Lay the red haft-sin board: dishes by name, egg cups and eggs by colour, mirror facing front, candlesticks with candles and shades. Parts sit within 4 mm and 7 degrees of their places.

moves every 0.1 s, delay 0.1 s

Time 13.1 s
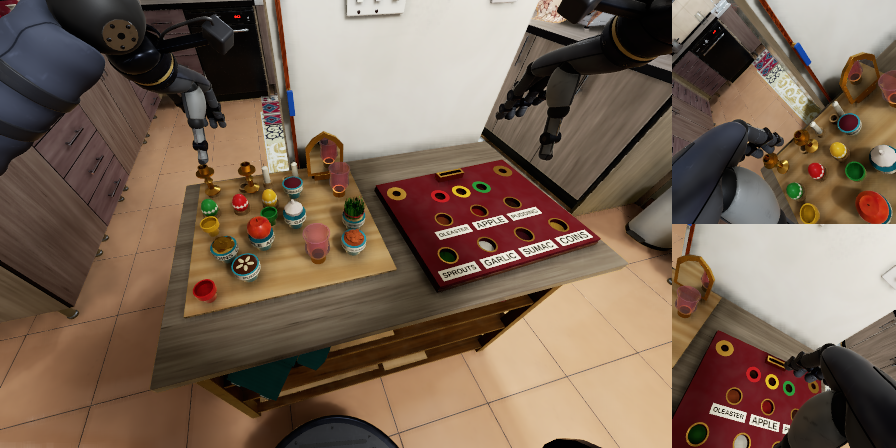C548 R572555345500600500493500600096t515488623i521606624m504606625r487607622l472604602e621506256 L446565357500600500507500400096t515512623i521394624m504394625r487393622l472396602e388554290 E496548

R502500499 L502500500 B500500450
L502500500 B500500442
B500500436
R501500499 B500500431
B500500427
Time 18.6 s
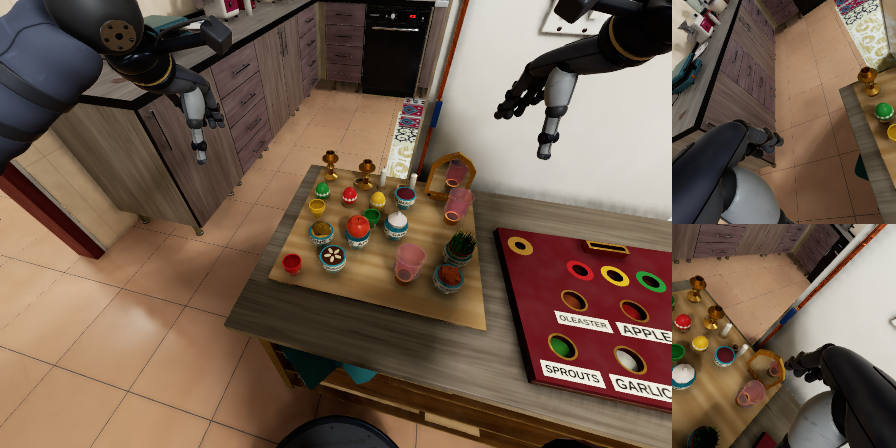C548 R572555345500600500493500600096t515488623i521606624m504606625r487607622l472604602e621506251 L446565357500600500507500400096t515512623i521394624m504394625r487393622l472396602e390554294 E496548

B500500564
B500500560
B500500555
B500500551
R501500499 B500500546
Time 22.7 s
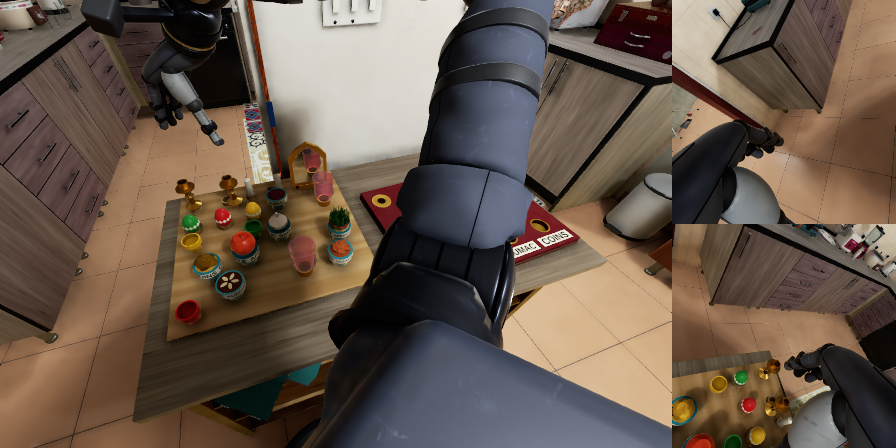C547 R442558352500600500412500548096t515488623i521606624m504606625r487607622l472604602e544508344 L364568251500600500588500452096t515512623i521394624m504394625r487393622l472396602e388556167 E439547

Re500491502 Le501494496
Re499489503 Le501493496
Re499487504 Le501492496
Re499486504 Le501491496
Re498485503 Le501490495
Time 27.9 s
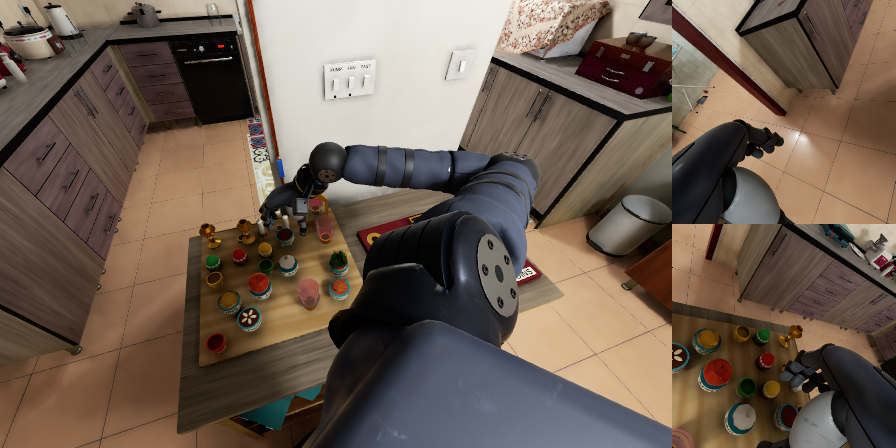C547 R474625358499600500404500527063t515510625i521587626m504590625r488590622l473592608e576578340 L377611214500600501593500464096t515512623i521394624m504394625r487393622l472396602e412566124 E439547

R542534508500491499500e519530459 L514500463500496499500
R540536508500492499500e515521465 L509500475500497499500
R537538508500492499500e510519469 L503500487
R533538508501493499500e504520473
R522533505501495500500e501515482
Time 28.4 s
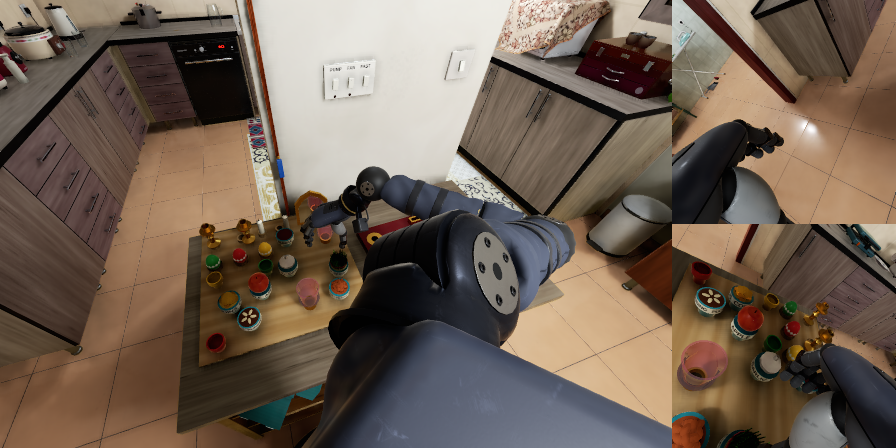C547 R496644362500600499401500511070t515504625i521589626m504590625r488590622l472591608e586594319 L383610196500600500596500471096t515512623i521394624m504394625r487393622l472396602e428555111 E439547

R512525502500497500500
R505513501 L500500500
R501504501
hold
hold
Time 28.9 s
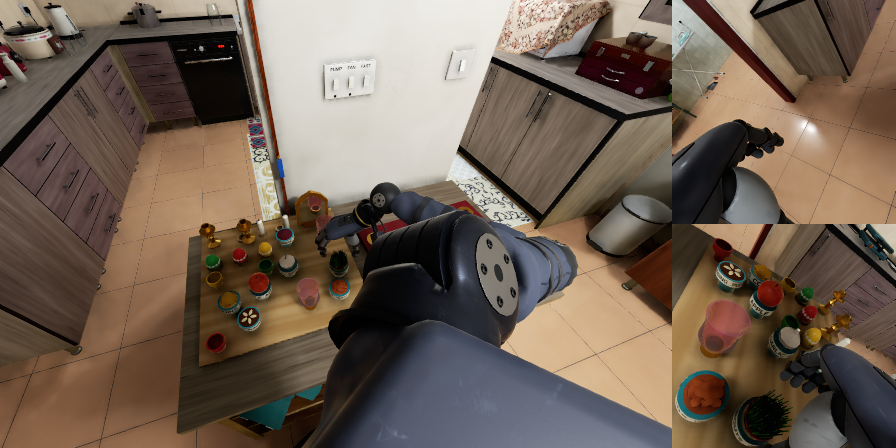C547 R503656364500600500400500506070t515504625i521589626m504590625r488590622l472591608e586598314 L383610196500600500596500471096t515512623i521394624m504394625r487393622l472396602e428555110 E439547

hold
hold
R500509500
R500520500
R500529500
R500535500
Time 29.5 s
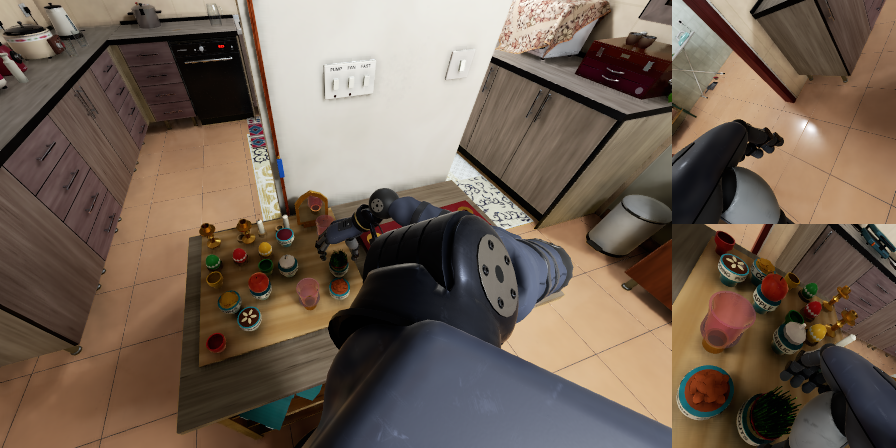C547 R503662364500600500400500506070t515504625i521589626m504590625r488590622l472591608e586599314 L383610196500600500596500471096t515512623i521394624m504394625r487393622l472396602e428555111 E439547

R500530500
R500520500501500500500
R500510499
hold
R500500500
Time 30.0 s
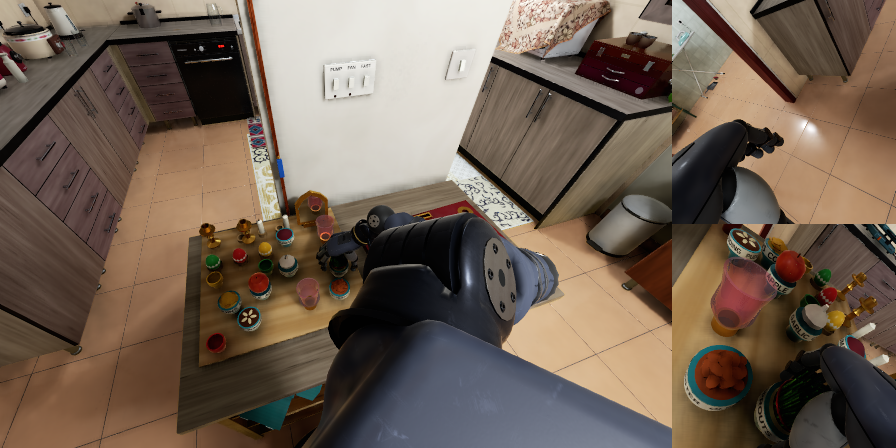C547 R503673363500600500400500506070t515504625i521589626m504590625r488590622l472591608e582604313 L383610196500600500596500471096t515512623i521394624m504394625r487393622l472396602e428555110 E439547

hold
Rt500503500i500497500m500496500r500496500l500494501
Rt500511500i500489500m500488500r500488500l500487501
Rt500511500i500489500m500488500r500488500l500493501
Rt500510500i500490500m500494500r500495500l500496500
Rt500503500i500500499m500500499r500497500l500499500
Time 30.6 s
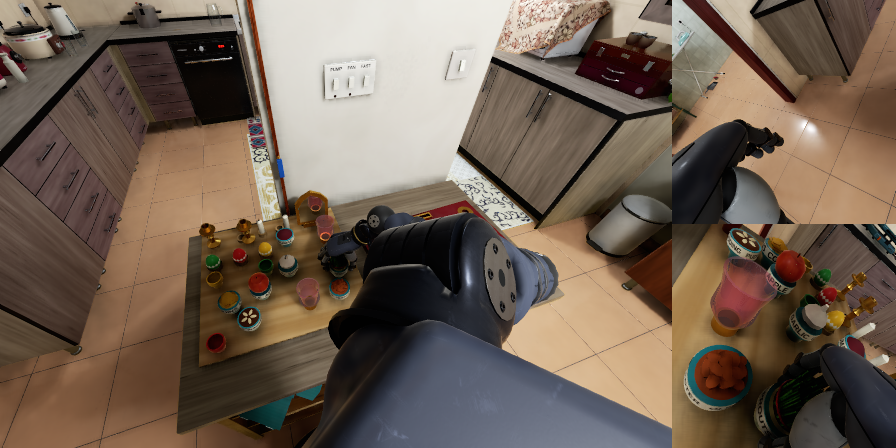C547 R503673364500600500400500506054t515512625i521580626m504580626r488579622l472582610e582604313 L383610196500600500596500471096t515512623i521394624m504394625r487393622l472396602e428555110 E439547

Rt500510499i500498499m500499499
Rt501517498i500495499m500497499
Rt501515498i500493500m500495500
R500498500t501516497i499489499m500491499r500496500l500496500
R501489500
R503479501t500516498i499488499l500496500
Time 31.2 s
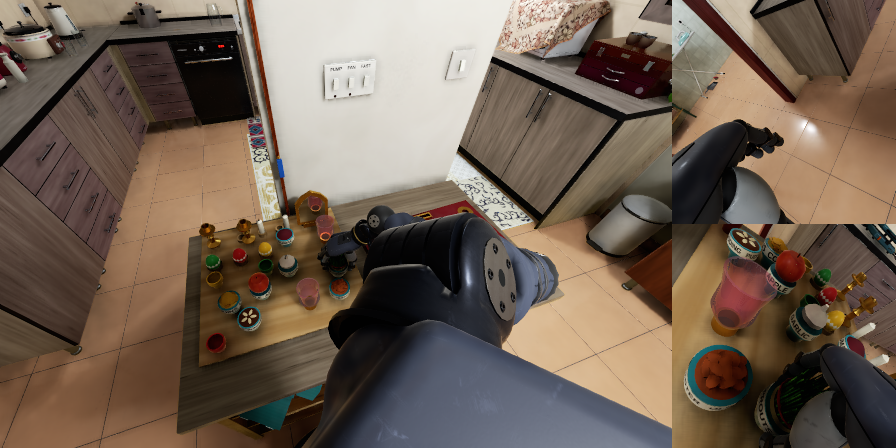C547 R503673364500600500400500506051t516515624i521581625m504582626r488577622l472579610e582604313 L383610196500600500596500471096t515512623i521394624m504394625r487393622l472396602e428555110 E439547

R515473504500503500500i500489499
R530472508500505500500
R541478508500507500500e514494476
R547485506500508500500e509505466
R550491500500510500500e505511459
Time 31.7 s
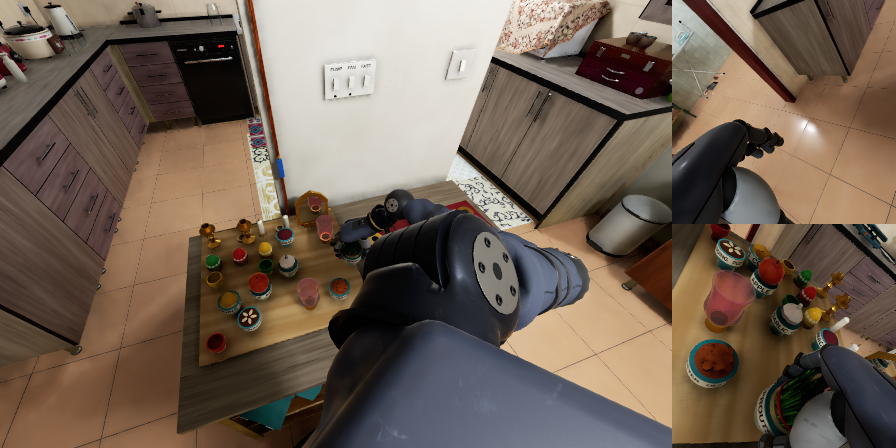C547 R515660366500600501401500513051t515513625i521579625m503580625r488574622l472575610e589599307 L383610196500600500596500471096t515512623i521394624m504394625r487393622l472396602e429555110 E439547

R551496494500511499500e501514456
R549499485500510499500e498513453
R545500478500510500500e494513451
R541502471499510500500e488515449
R537505466499510500500e486511449
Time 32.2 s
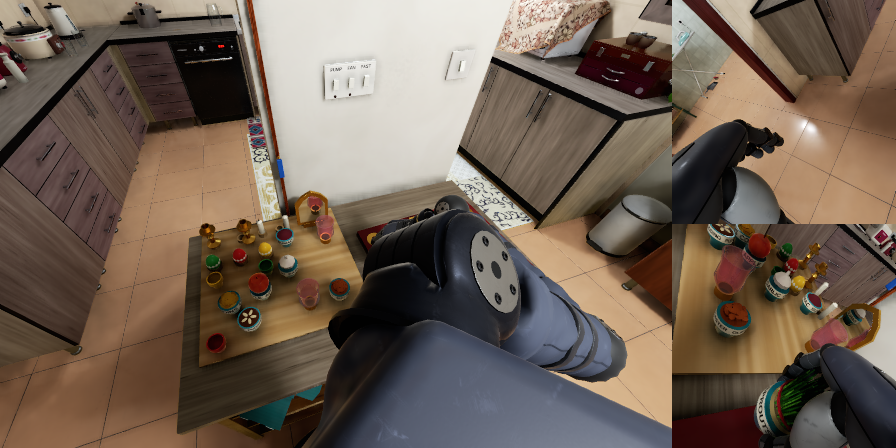C547 R542658361500600501405499532051t515513625i521579625m503580625r488574622l472575610e589606281 L383610196500600500596500471096t515512623i521394624m504394625r487393622l472396602e428555110 E439547

R532510463500509499500e489502450
R526514463500508499500
R517516473500505500500
R509516485500503500500
R503510494
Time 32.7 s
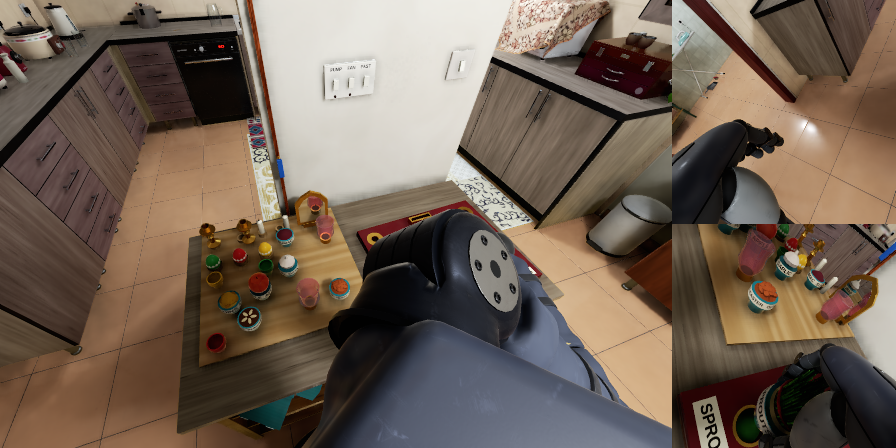C547 R558664343500600501411499547051t515513625i521579625m503580625r488574622l472575610e583608257 L383610196500600500596500471096t515512623i521394624m504394625r487393622l472396602e428555111 E439547

R501503499
hold
hold
R500503499
R500507500
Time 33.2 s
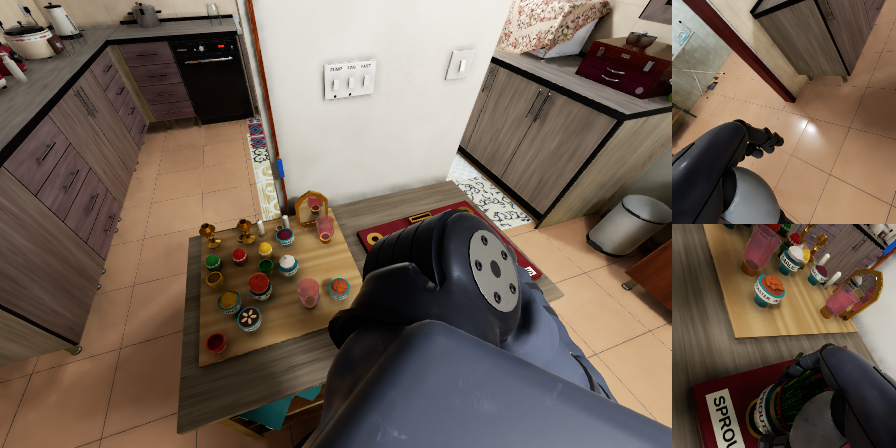C547 R559667341500600500412500548051t515513625i521579625m503580625r488574622l472575610e582608255 L383610196500600500596500471096t515512623i521394624m504394625r487393622l472396602e428555110 E439547

R500509500
R500508500
R499508500
R500507500
R500504500
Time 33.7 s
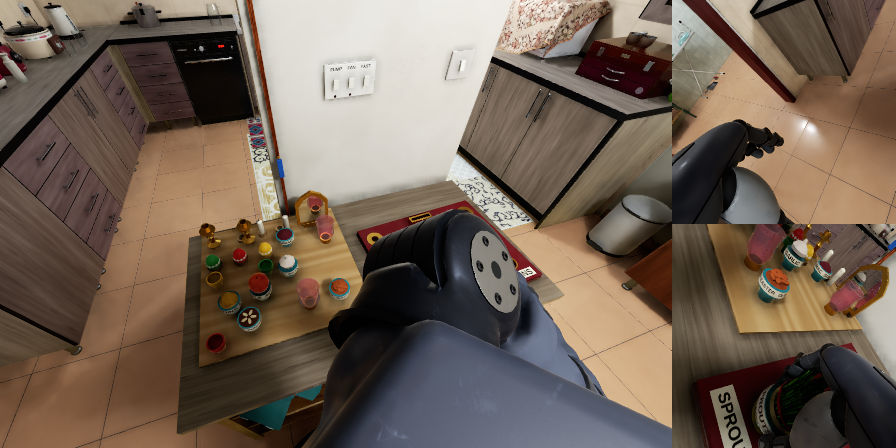C547 R559671341500600500412500548051t515513625i521579625m504580625r488574622l472575610e580610255 L383610196500600500596500471096t515512623i521394624m504394625r487393622l472396602e428555110 E439547

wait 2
R500500500t500514498i499493499m501494499
Rt500505500i500498500m500498500
Rt500499500i500501500m500501500r500501500l500501500
Rt500498500i500502500m500502500r500503500l500503500
Rt500497500i500503500m500503500r500504500l500504500
Rt500496500i500504500m500504500r500505500l500505500
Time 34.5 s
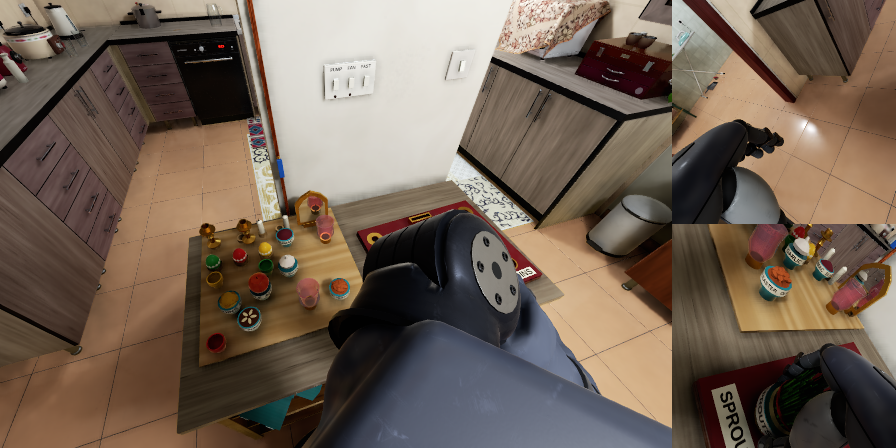C547 R559672341500600500412500548055t515511625i521581625m504582626r488575622l472576610e580610255 L383610196500600500596500471096t515512623i521394624m504394625r487393622l472396602e428555111 E439547

Rt500492500i500508500m500508500r500514500l500513499
Rt500494500m500506500l500512499
hold
hold
R500498500
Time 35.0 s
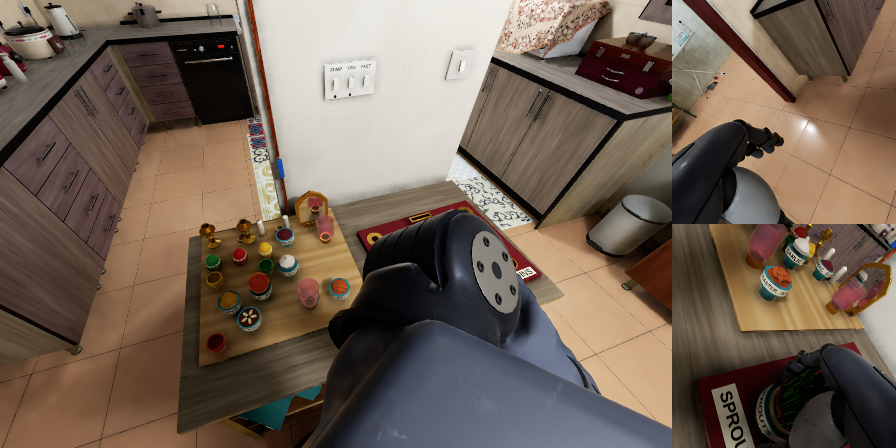C547 R559672341500600500412500548070t515504625i521589625m504589626r488590622l472591609e580610255 L383610196500600500596500471096t515512623i521394624m504394625r487393622l472396602e428555111 E439547

R500488500
R500475501t500501500
R498463503
R494455507500501500500
R485459519500503500500
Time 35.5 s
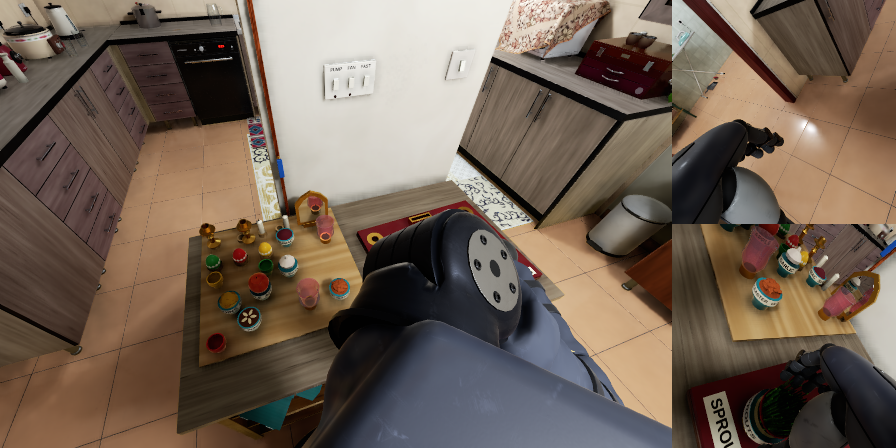C547 R558662342500600501412500548070t515504625i521589625m504589626r488590622l472591608e583607255 L383610196500600500596500471096t515512623i521394624m504394625r487393622l472396602e428555111 E439547

R476469531499505500500e508504530
R469479537499506500500
R465486538500507500500
R461491535501507500500
R458494532500507500500
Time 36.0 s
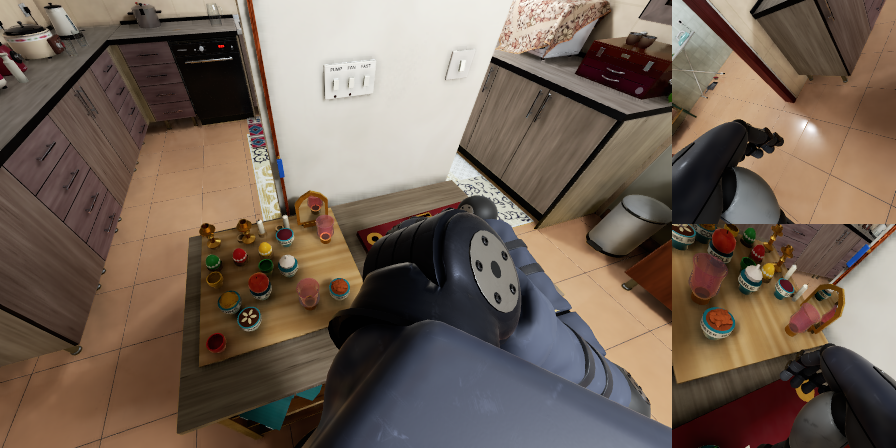C547 R545646357500600500417500556070t515504625i521589625m504589626r488590622l472591609e587608271 L383610196500600500596500471096t515512623i521394624m504394625r487393622l472396602e428555110 E439547

R456497528500508500500
R454500525501508500500e480518535
R451501520501508501500
R449502515500509501500
R448502509500508500500
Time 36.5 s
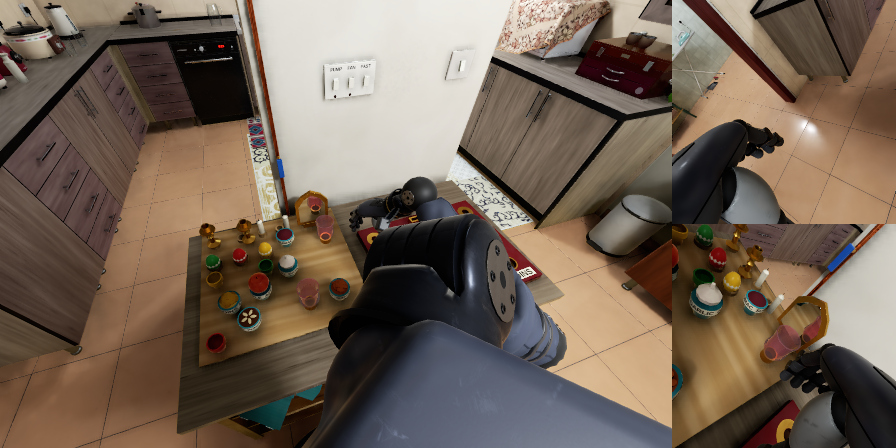C547 R520645372500600500426500567070t515504625i521589625m504589626r488590622l472591609e578617292 L383610196500600500596500471096t515512623i521394624m504394625r487393622l472396602e428555110 E439547

R447501504501508500500
R447502498501508500500
R447503493500508500500
R448505489500507500500
R450507486500507501500
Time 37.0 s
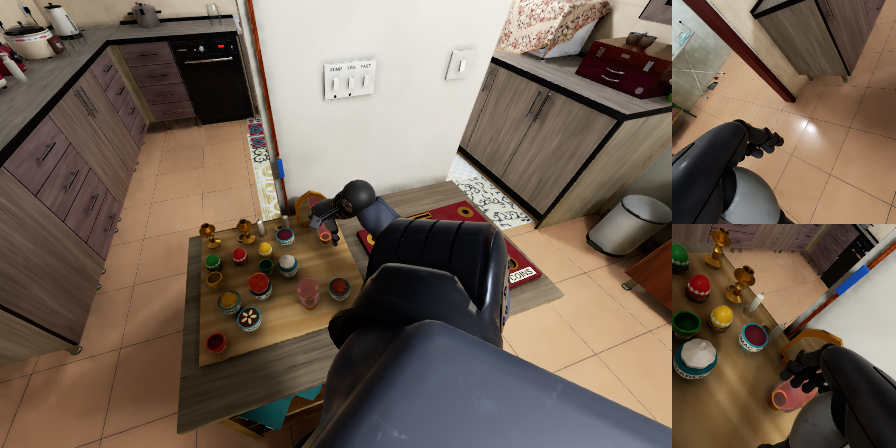C547 R490647374501600500438501578070t515504625i521589625m504589626r488590622l472591609e561626305 L383610196500600500596500471096t515512623i521394624m504394625r487393622l472396602e428555110 E439547

R452510483500507501500e460517496
R456513482500506500500
R468516486500504500500
R482516491
R493510496
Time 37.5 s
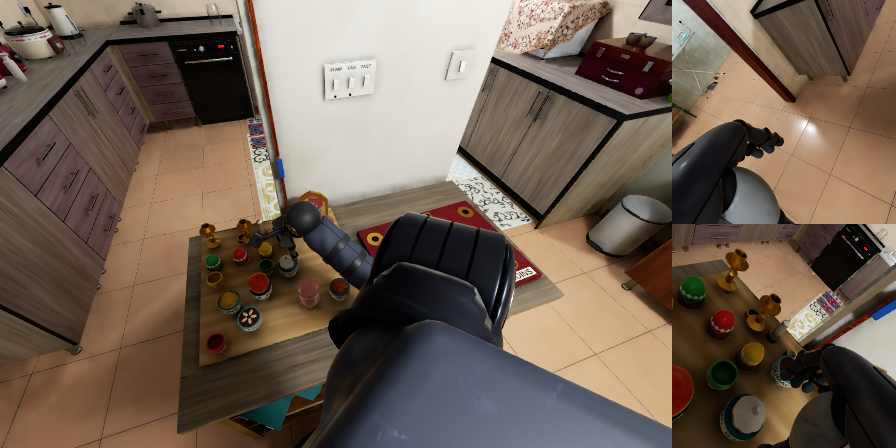C547 R466653365500600500447500585070t515504625i521589625m504590626r488590622l472591608e542633304 L384611196500600500596500471096t515512623i521394624m504394625r487393622l472396602e429555111 E439547

R499504499
hold
R501500500500501500500
hold
hold
